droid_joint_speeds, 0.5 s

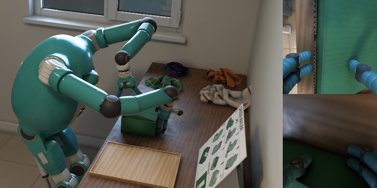R joints 91 44 -63 79 -77 79 -51, 531 -37 861, -18 40 -90, 15 -89 -43, 56, tips 0 -38 145, 12 36 146, -12 36 146. L joints 129 39 -90 123 -89 74 115, 368 -18 933, 22 -2 -97, 97 7 22, 57, tips 0 39 145, 12 -36 147, -12 -35 146. Torso joints 425. Base. Camera 771 -1723 1787, -18 89 -41, 97 23 7

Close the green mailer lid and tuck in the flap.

[0.00, 0.00, 0.00, 0.00, 0.00, 0.00, 0.00, 0.55, 0.000, 0.000, 0.000, 0.000, 0.000, 0.000, 0.000, 0.000, 0.000, -0.24, 0.04, 0.08, -0.32, 0.43, -0.02, -0.49, 0.56, 0.000, 0.000, 0.000, 0.000, 0.000, 0.000, 0.000, 0.000, 0.000, 0.000, 0.000, 0.000, 0.000]
